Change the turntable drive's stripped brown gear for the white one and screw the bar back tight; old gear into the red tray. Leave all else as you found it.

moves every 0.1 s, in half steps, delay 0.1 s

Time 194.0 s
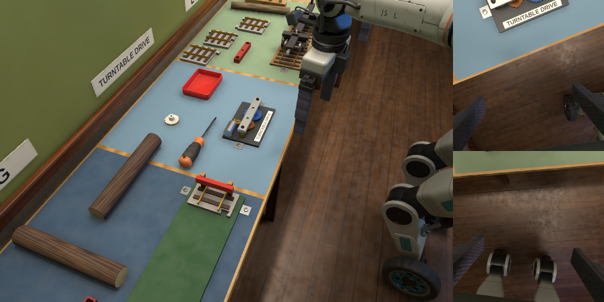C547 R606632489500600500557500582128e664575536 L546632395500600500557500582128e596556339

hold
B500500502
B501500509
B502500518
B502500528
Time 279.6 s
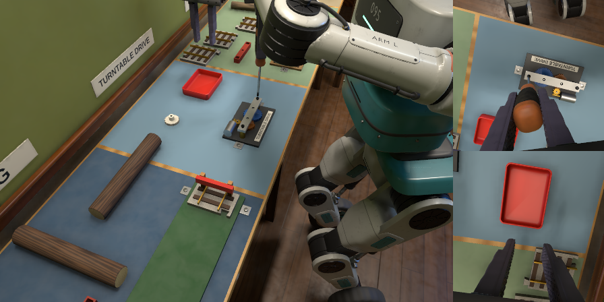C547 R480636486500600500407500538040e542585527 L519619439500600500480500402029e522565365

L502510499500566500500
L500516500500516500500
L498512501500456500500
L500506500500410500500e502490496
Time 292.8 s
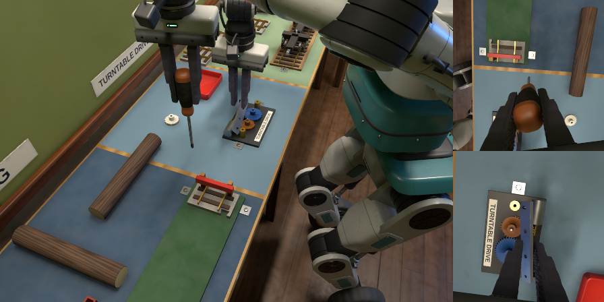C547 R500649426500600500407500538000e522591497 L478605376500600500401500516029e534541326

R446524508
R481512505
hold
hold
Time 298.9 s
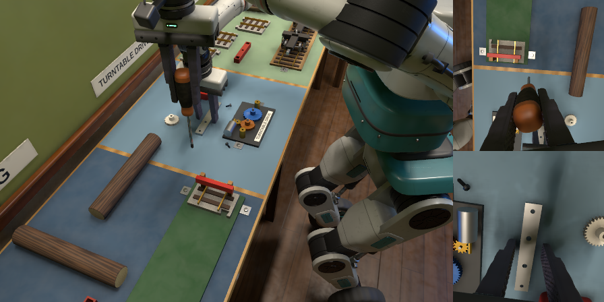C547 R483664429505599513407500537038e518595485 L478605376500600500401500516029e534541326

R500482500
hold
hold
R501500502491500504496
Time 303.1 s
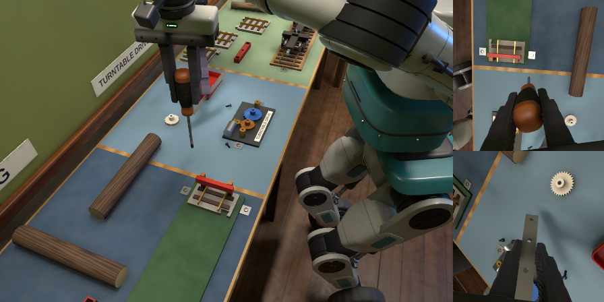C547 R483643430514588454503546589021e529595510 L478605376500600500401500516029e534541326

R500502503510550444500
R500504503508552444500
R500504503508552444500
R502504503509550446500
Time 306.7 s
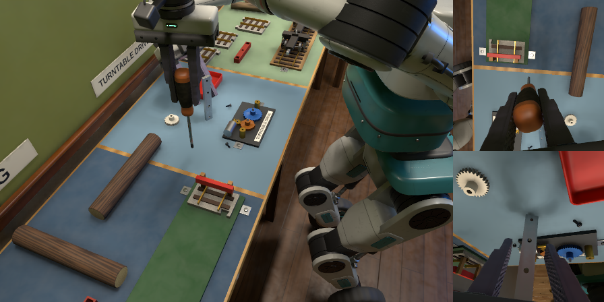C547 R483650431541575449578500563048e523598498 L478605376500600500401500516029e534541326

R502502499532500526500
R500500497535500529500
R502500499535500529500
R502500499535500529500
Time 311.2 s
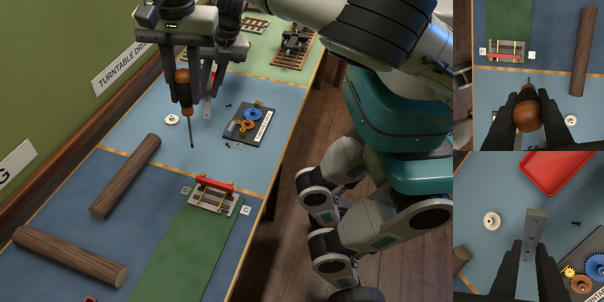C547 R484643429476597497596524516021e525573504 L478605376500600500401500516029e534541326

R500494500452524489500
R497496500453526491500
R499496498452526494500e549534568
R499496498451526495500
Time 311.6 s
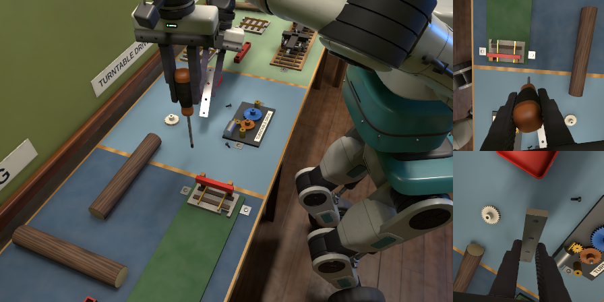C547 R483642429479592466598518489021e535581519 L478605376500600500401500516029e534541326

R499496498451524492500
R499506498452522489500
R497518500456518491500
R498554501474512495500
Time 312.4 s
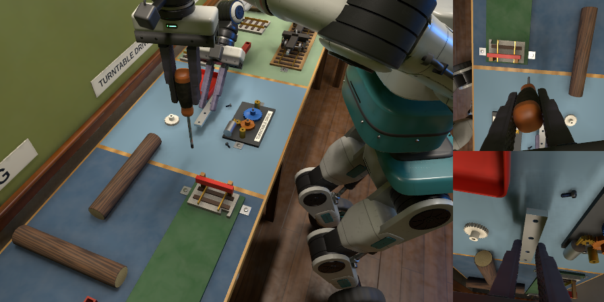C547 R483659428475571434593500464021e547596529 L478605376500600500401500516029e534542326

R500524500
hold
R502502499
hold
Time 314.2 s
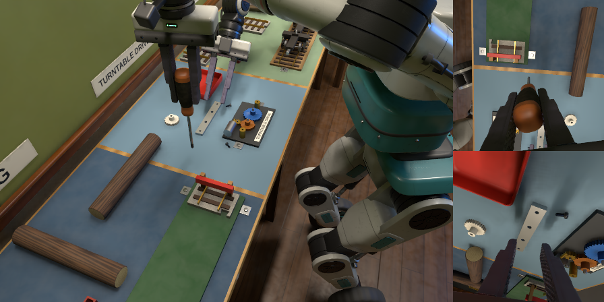C547 R489653435477577440597522491024e552592534 L478605376500600500401500516029e534542326

R521498484535438536500e466480478
R521498484534436535500
R519496483533434533500
R522498483533434530500
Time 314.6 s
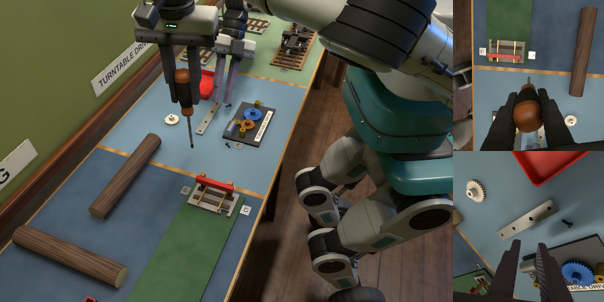C547 R493653432481585451579542544024e545588529 L478605376500600500401500516029e534542326

R522498483532432529500
R522498483529430525500
R521498484530430523500
R521496484529428521500e464474462
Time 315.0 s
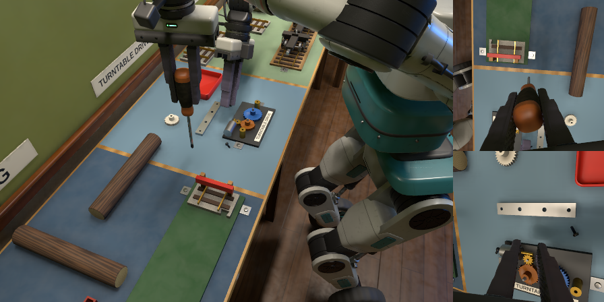C547 R498652428486592464536539585024e537585522 L478605376500600500401500516029e534542326

R521496484527426519500
R521494484527426515500
R522496483527426512500
R521496484524426512500
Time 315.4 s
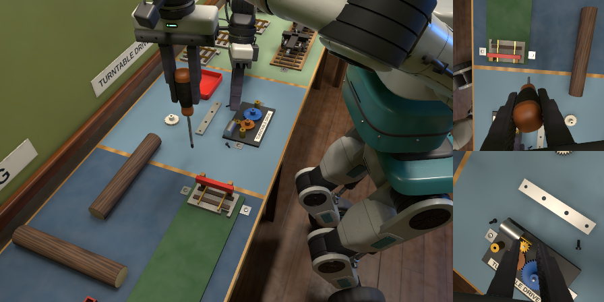C547 R503651424492597477480521596024e529581512 L478605376500600500401500516029e534541326

R521494484523424507500
R522494486524424505500e473476448
R521494484520422503500e477476450
R521496484520424500500
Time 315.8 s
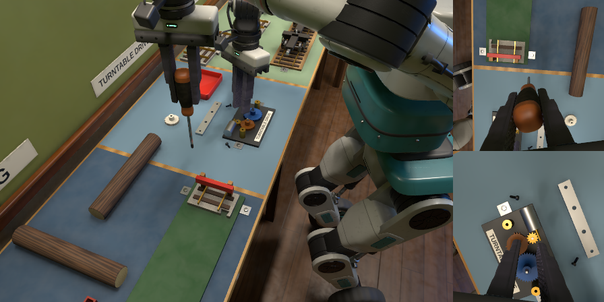C547 R507650421497600491429504570024e523576501 L478605376500600500401500516029e534541326

R518496487517434499500
R516496488513446498500
R508496494506470498500
R503500500502490499500
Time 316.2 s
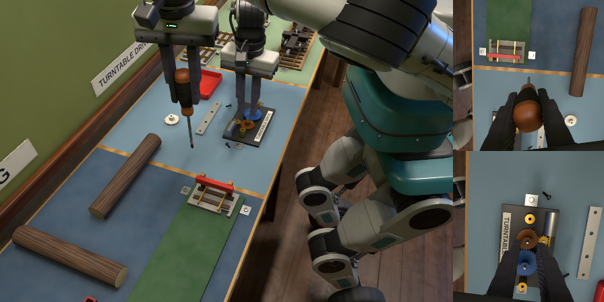C547 R511649419500600500407500538024e520575493 L478605376500600500401500516029e534541326

R501500502
hold
R499504498
R500526500
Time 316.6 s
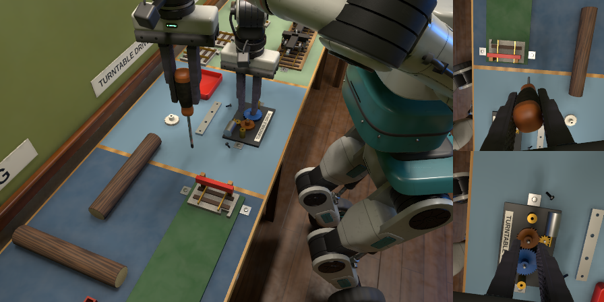C547 R511649419500600500407500537024e520575493 L478605376500600500401500516029e534541326

R502550499
R500550500
R500538500
R500520500
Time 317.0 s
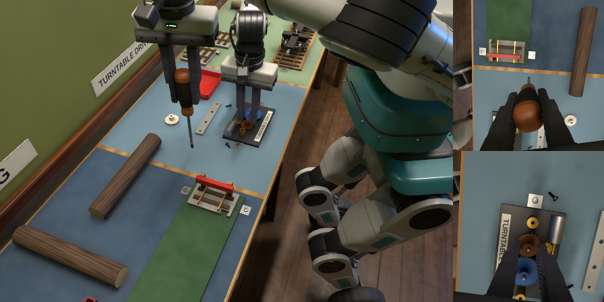C547 R511659419500600500407500537024e519580493 L478605376500600500401500516029e534541326

hold
hold
R500500500500502500476
hold
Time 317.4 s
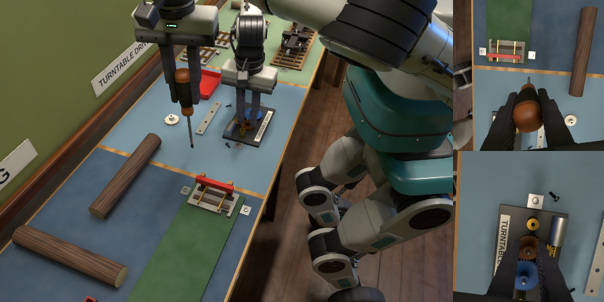C547 R511660419500600500407500538024e519581492 L478605376500600500401500516029e534541326

R500500500500500500500
hold
hold
hold
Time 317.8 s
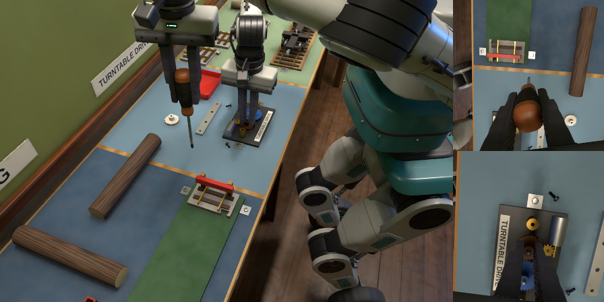C547 R511660419500600500407500538014e519581492 L478605376500600500401500516029e534541326

R500496500
R500484500
R500468500
R500456500e502468503
R501452502e503466500
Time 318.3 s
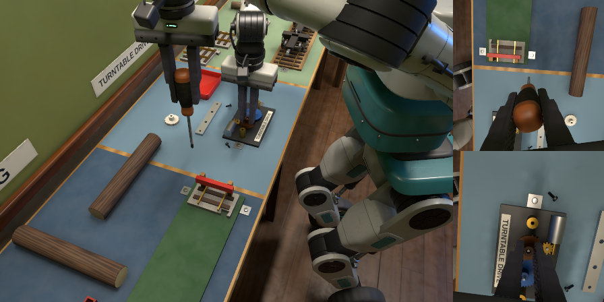C547 R511655419500600500407500538014e520577493 L478605376500600500401500516029e534541326

R500470500e501484502
R500490500
hold
hold
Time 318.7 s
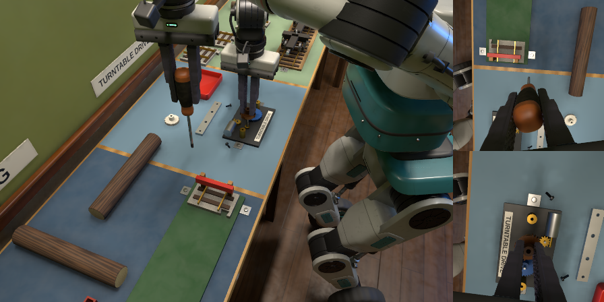C547 R511650419500600500407500538014e520575493 L478605376500600500401500516029e534541326

R487494520
R470488543
R456490564
R447498578
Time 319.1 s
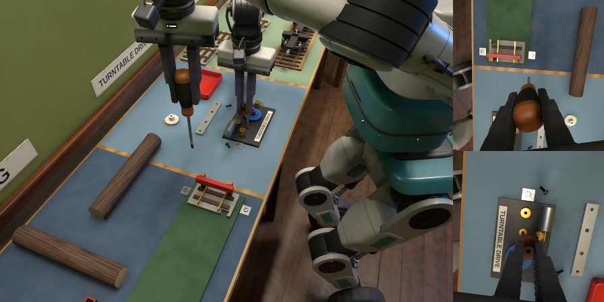C547 R506648425500600500407500538014e523575500 L478605376500600500401500516029e534541326

R443502586
R443502586
R443502586e527500545
R441502585e524494535
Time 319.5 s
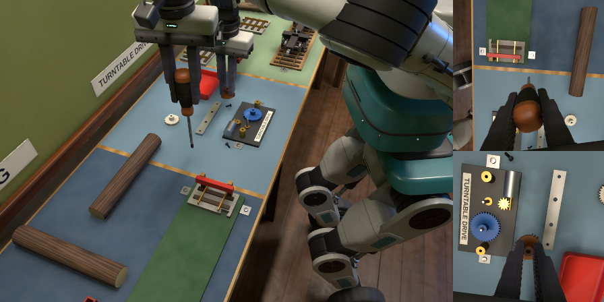C547 R494648444501600499407501538014e529576512 L478605376500600500401500516029e534541326

R441502585
R443502584
R450500573
R462502556
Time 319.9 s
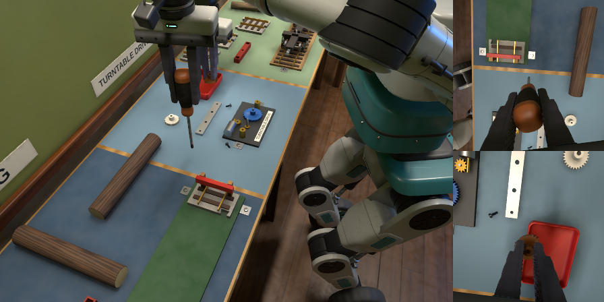C547 R482649462501600499407501538014e533577518 L478605376500600500401500516029e534542326

R479500531
R493500510
hold
hold
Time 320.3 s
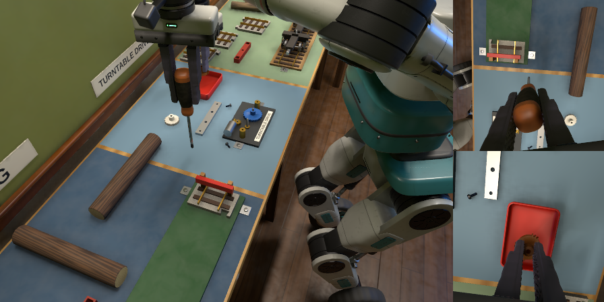C547 R478649468500600500407500538014e534577518 L478605376500600500401500516029e534542326

hold
R497522500
R496544501
R498552501
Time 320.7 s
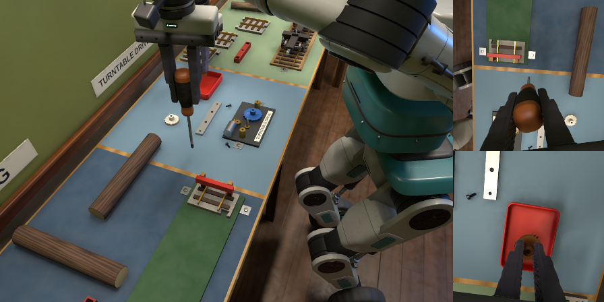C547 R478652468500600500407500538014e533579518 L478605376500600500401500516029e534542326

R500544500
R500532500
R500522500e499502498
R500510500
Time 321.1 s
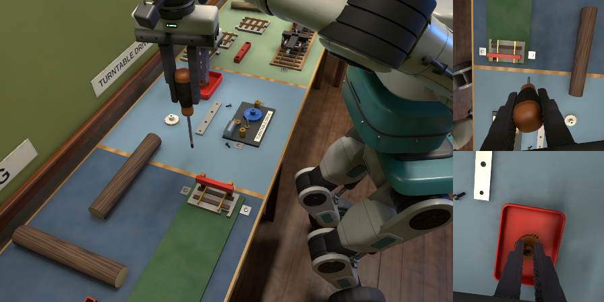C547 R477661468500600500407500538014e533582517 L478605376500600500401500516029e534541326

R500504500
hold
hold
R500500500500500500510
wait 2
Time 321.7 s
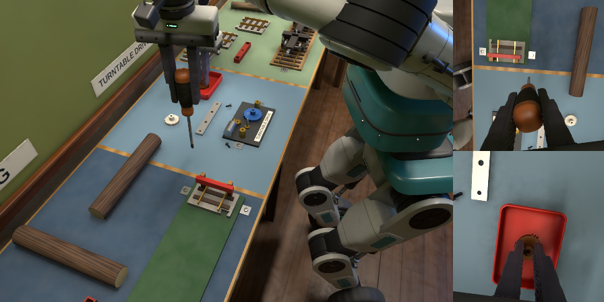C547 R477662468500600500407500538014e533582517 L478605376500600500401500516029e534541326

hold
hold
hold
R500496500
R500476500
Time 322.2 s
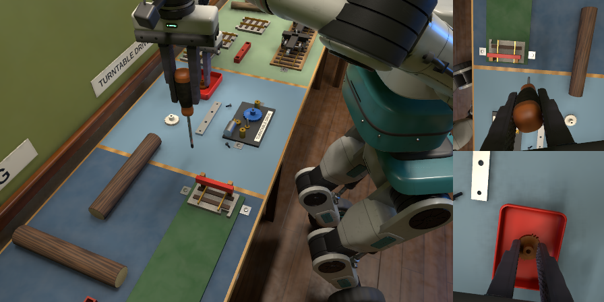C547 R477662468500600500407500538024e533582517 L478605376500600500401500516029e534541326

R499454496
R487446472
R474452447
R465472428
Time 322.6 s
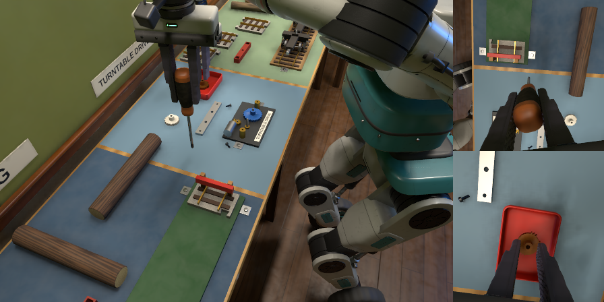C547 R475653464500600500407500538024e530578513 L478605376500600500401500516029e534541326

R459490420
R459500416e461494419
R459502416
R459500416
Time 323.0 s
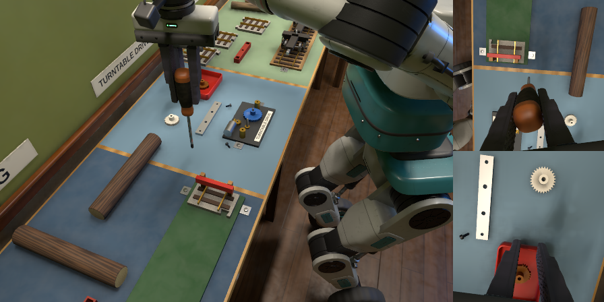C547 R467650447501600500407501538024e520578495 L478605376500600500401500516029e534541326

R461500419
R467500430
R473500445
R484500472
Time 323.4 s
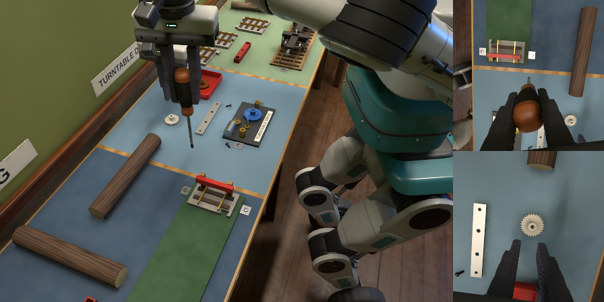C547 R459650430501600500407501538024e516579476 L478605376500600500401500516029e534541326

R494500492
hold
hold
R500520500501504502500
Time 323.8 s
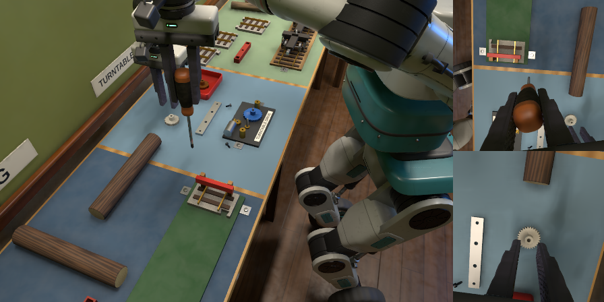C547 R457650428500600500407500538024e516580475 L478605376500600500401500516029e534541326

R498538501501510502500
R498546501500508500500
R500544500498506501500
R502536499
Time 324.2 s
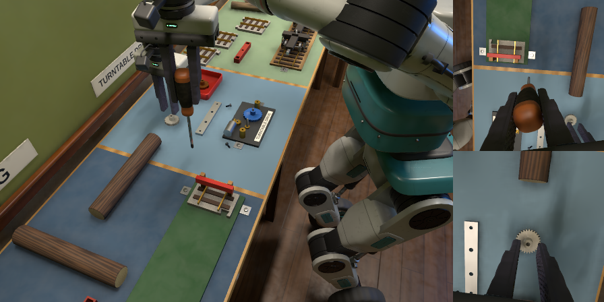C547 R457658428500600500409500542024e516584475 L478605376500600500401500516029e534541326

R501526502500500500500
R498514501
hold
hold
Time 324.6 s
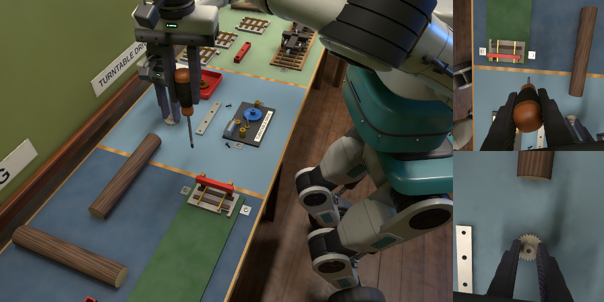C547 R457663428500600500410500543024e516586474 L478605376500600500401500516029e534541326

R500498500500500500476
hold
R500500500
hold
hold
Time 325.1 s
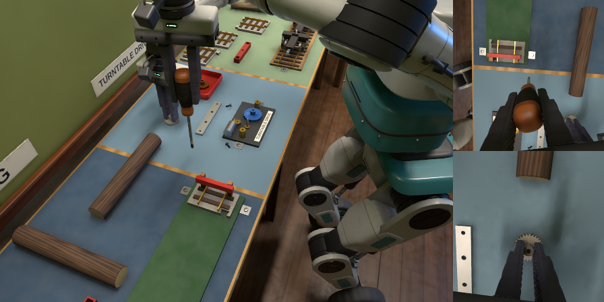C547 R457663428500600500410500543013e516586474 L478605376500600500401500516029e534541326

hold
R500498500
R500488500e499486498
R500476500
R502472499
R500474500
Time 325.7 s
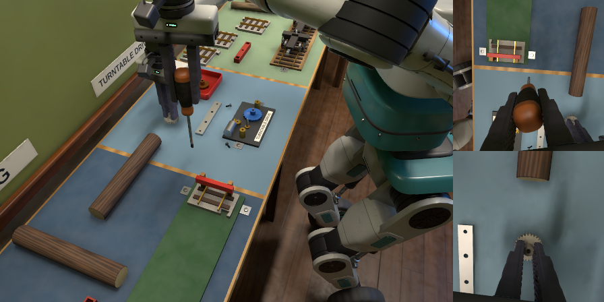C547 R457659428500600500410500543013e516583475 L478605376500600500401500516029e534541326

R500482500
hold
hold
hold
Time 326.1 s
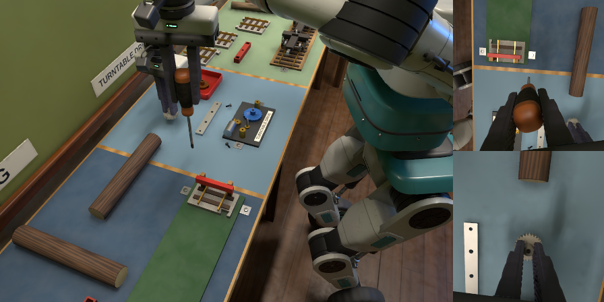C547 R457657428500600500410500543013e516582475 L478605376500600500401500516029e534541326

R507476500500496500500
R519454498500490500500
R548456494500492500500
R580472487500494500500e508476554
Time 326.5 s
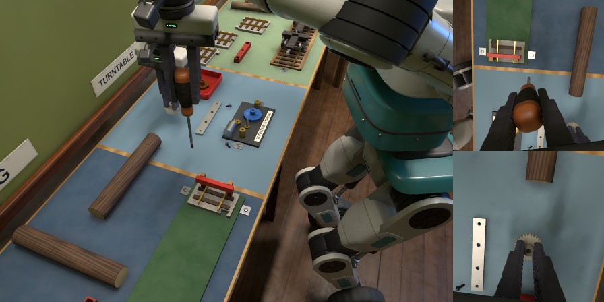C547 R463650427499600500408499539013e517579480 L478605376500600500401500516029e534541326

R593486484e509478548
R598496483
R601500484
R601498484
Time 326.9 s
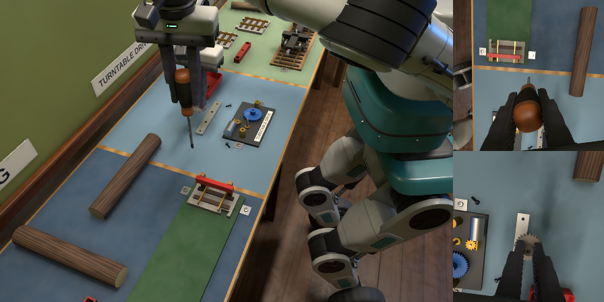C547 R483648423498600500407498537013e519575490 L478605376500600500401500516029e534541326

R601500484
R598502483e504492512
R592506485e502494506
R579512488
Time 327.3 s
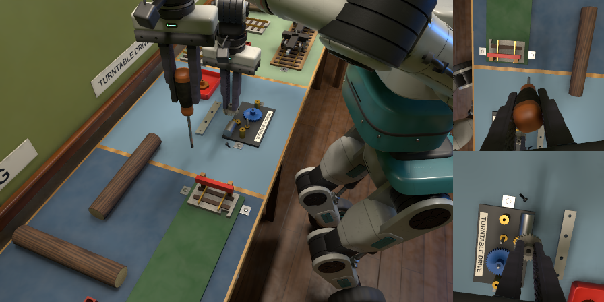C547 R504648420498600500407498537013e520574493 L478605376500600500401500516029e534541326

R548522491
R519526495
R504518499
hold
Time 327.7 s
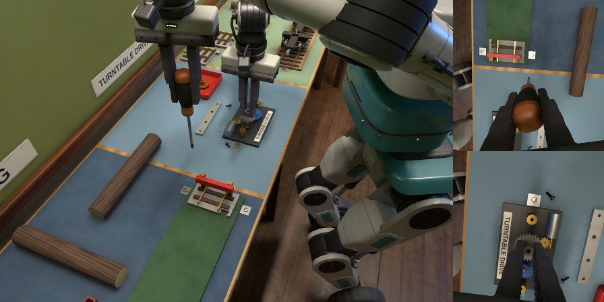C547 R511652419499600500407499537013e520576493 L478605376500600500401500516029e534541326

hold
hold
R500502500
R500508500
R500512500
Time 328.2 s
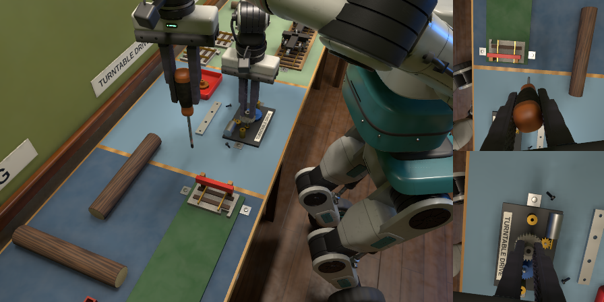C547 R511653419499600500407499537013e520577493 L478605376500600500401500516029e534541326

R500512500
R500512500
R500512500
R500510500
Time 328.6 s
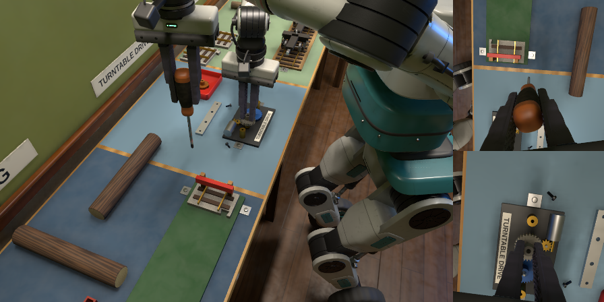C547 R511656419499600500407499537013e520578493 L478605376500600500401500516029e534541326

R500510500
R500510500
R500512500
R500512500
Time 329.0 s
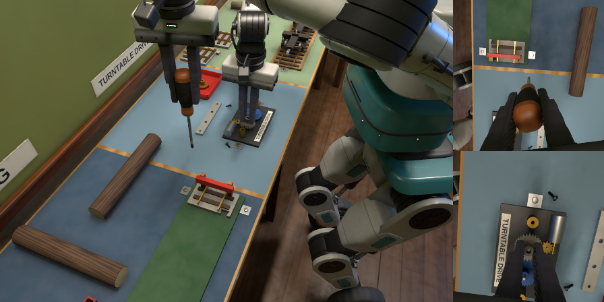C547 R511658419499600500407499537013e519580493 L478605376500600500401500516029e534541326

R500512500499500498500
R500510500e500502500
R500508500e500496500
hold
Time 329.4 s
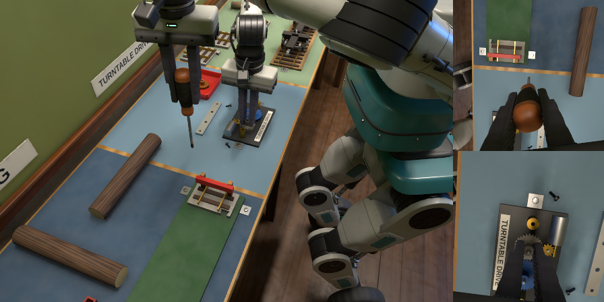C547 R511660419500600500407500537013e519580493 L478605376500600500401500516029e534541326

hold
hold
hold
R500500500
hold
hold
hold
R500500500500500500511
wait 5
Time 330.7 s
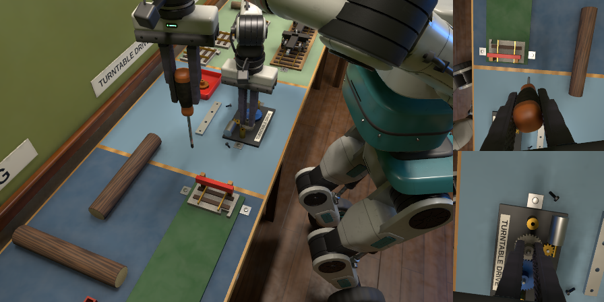C547 R511660419500600500407500537013e519580493 L478605376500600500401500516029e534541326

hold
hold
R500490500
R498466501
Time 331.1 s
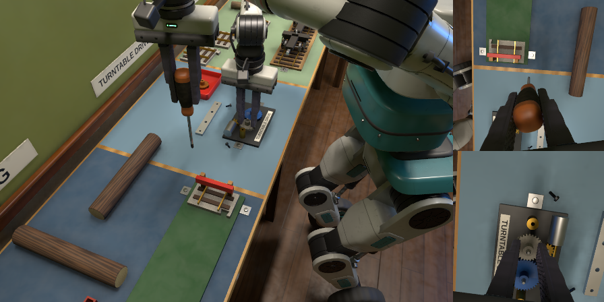C547 R511660419500600500407500537024e519579493 L478605376500600500401500516029e534541326

R483450508500500500516
R452458519
R423476531
R409494539500498500500
